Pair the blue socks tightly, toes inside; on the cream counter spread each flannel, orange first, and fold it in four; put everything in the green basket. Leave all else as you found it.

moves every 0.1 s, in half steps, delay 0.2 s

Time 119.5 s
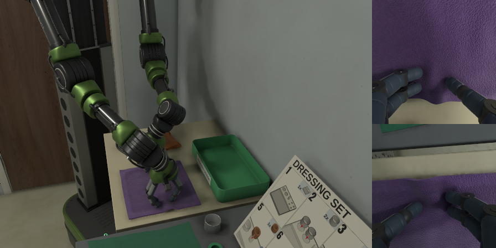C531 R488684436501600500405501468031t500476645i512523646m488524646e411597485 L474684478500600500405500468031t500524645i512477646m488476646e467605563

Rt500505500i500495500m500496500 Lt500496501i500504501
Rt500506500i500495500m500495500 Lt500495500i500505500m500504501
Rt500506500i500495500 Lt500494500i500505500m500505500
Rt500506500i500495500m500496500 Lt500494500i500505500m500505500
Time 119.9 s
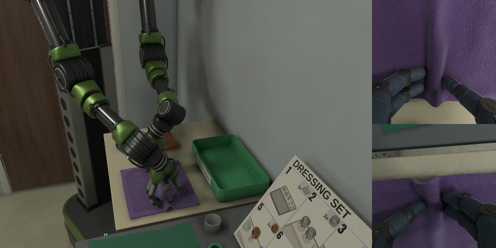C531 R488684436501600500405501468023t500480646i512519647m488521646e411597485 L474684478500600500405500468023t500520646i512481647m488480646e467605563

Rt500505500i500495500m500496500 Lt500495500i500505500m500505500
Rt500505500i500495500 Lt500495500i500505500m500504500
Rt500505500i500496500m500496501 Lt500495500i500504500m500504500
Rt500505500i500496500 Lt500495500i500504500m500504500
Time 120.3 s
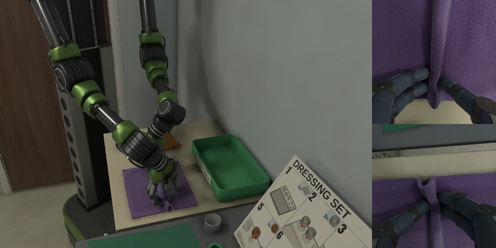C531 R488684436501600500405501468011t500487645i512514646m488516646e411597485 L474684478500600500405499468011t500514645i512486646m488485646e467605563

Rt500499500i500495500m500496500 Lt500501500i500504500
Rm500495500 Lt500501500i500505500m500504500
Ri500494500m500495500 Li500505500
Ri500497500m500495500 Li500501500m500504500
Rt500504499i500496499m500497499 Li500499500m500504501
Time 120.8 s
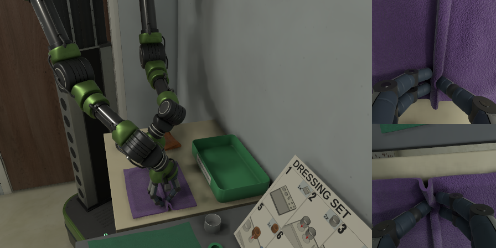C531 R487684436501600500405500468007t500487645i512509647m488512647e411597485 L474684478500600499405500468005t500512645i512489647m488490646e467605563

Rt500514494i500490495m500490496 Lm500504500
Rt500522489i500483492m500484493 Lm500505500
Rt500524487i500482491m500482492 Lt500492497i500507498m500506497
Rt500521489 Lt500484492i500513494m500512494
Rt500519490 Lt500477487i500519491m500517490
L498508503m500517492
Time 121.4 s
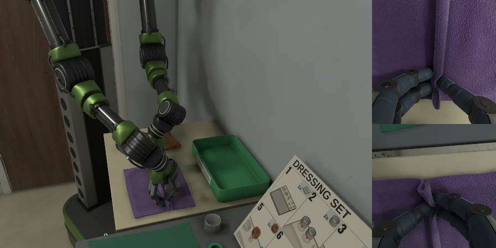C531 R487684436500600500405500468000t500492643i512508646m488509645e411597485 L474684478500600500405500468003t500511645i512490646m488493646e467605563

Lt500480489i500516493
Lt500481490
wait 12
R498470503 L498468503
R501432503 L498430506
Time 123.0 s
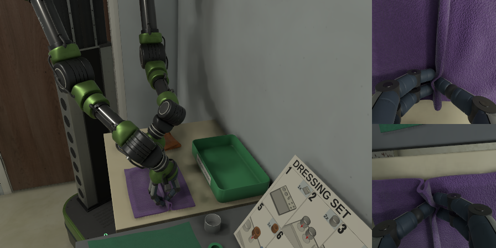C531 R487684436500600500405500468000t500492643i512508646m488509645e411597485 L474684477500600500405500468000t500509643i512493645m488493645e467605562

R508400503 L504398508501500498500
R517390507499500497500 L513392513502500497500
R535396512502502494500 L534400518503500492500
R557406519504502491500 L556412524504502491500
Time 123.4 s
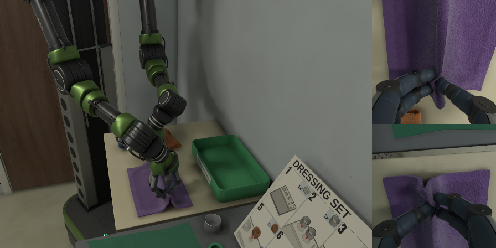C531 R489671437501600500405501468000t500493643i512508646m488509645e408600489 L475671478501600500405501468000t500509643i512493645m488494645e466606566

R576416523505502486500 L578422527505502486500
R584426523505502486500 L585432529505504486500
R562448518503502488500 L562452523505502489500
R532472510502502494500
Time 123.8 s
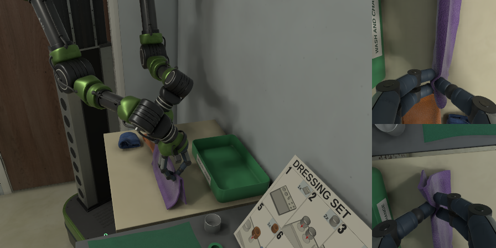C531 R500657440507600502405508469000t500493643i512508646m488509645e412598488 L487656482507600502405508469000t500509643i512493645m488494645e468606567

L507492507
L498498503
hold
hold
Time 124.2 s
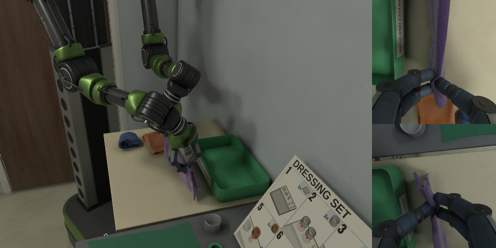C531 R504653442510599503405510470000t500493643i512508646m488508645e414597488 L491653484510599503405511470000t500509643i512493645m488494646e468606566

hold
hold
hold
R500496500
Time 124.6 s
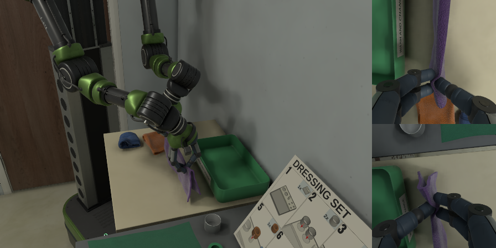C531 R504654442510599503405510470000t500493643i512508646m488508645e414597488 L491653484510599504405511470000t500509643i512493645m488494646e469606566

hold
hold
hold
hold
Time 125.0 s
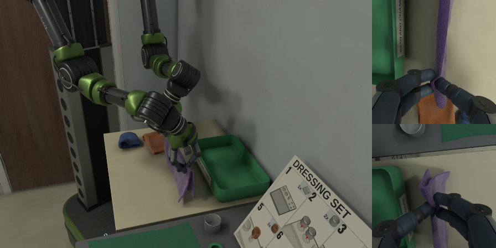C531 R504653442510599503405510470000t500493643i512508646m488508645e414597488 L491653484510599504405511470000t500509643i512493645m488494646e469606566

hold
hold
hold
hold
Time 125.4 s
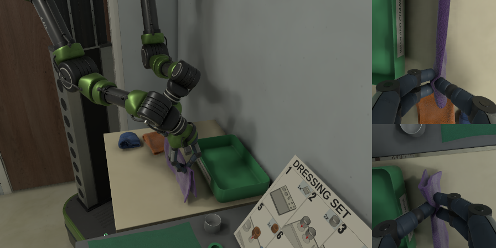C531 R504653442510599503405510470000t500493643i512508646m488508645e414597488 L491653484510599504405511470000t500509643i512493645m488494646e469606566

hold
hold
hold
hold
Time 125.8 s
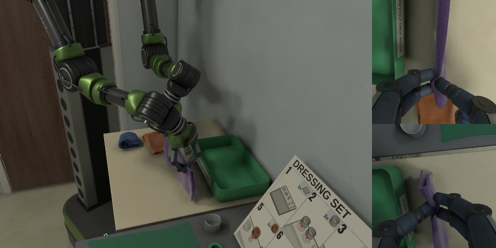C531 R504653442510599503405510470000t500493643i512508646m488508645e414597488 L491653484510599504405511470000t500509643i512493645m488494646e469606566

hold
hold
hold
hold
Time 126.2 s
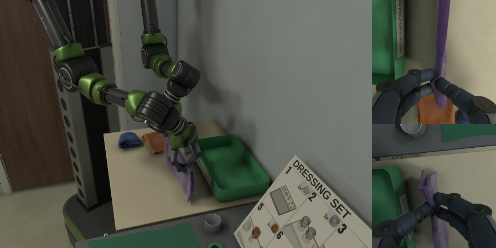C531 R504653442510599503405510470000t500493643i512508646m488508645e414597488 L491653484510599504405511470000t500509643i512493645m488494646e469606566

hold
hold
hold
R478524493506500480500 L475526495505500482500
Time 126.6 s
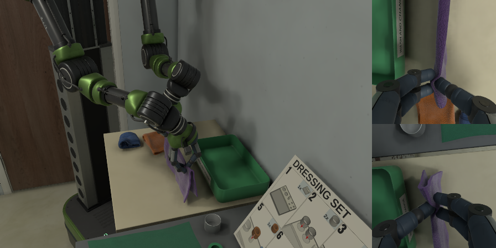C531 R504653442510599503405510470000t500493643i512508646m488508645e414597488 L491653484510599504405511470000t500509643i512493645m488494646e469606566

R456548487512500462500 L453550487510500463500
R428560478514500454500 L426564481514502454500
R415554471512502457500 L413558475512502457500
R411554471510502461500 L409558474512502462500
